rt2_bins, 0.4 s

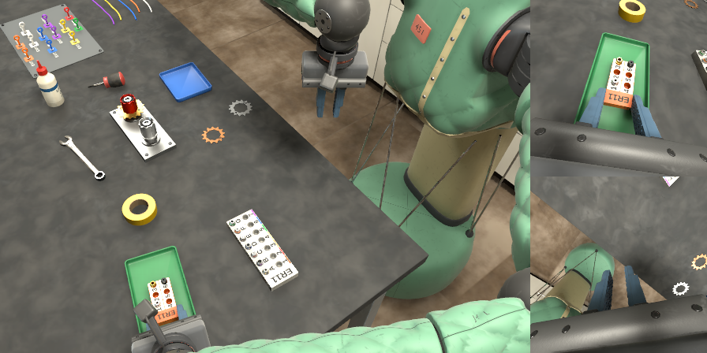R 524 120 1038, 0 0 -100, 88 -47 0, 20. L 941 292 874, -10 -76 -64, -99 13 0, 39. Camera 948 667 1672, -29 -56 -78, -89 46 0

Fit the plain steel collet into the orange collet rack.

0 128 128 128 128 128 128 210 129 128 127 128 128 128 142
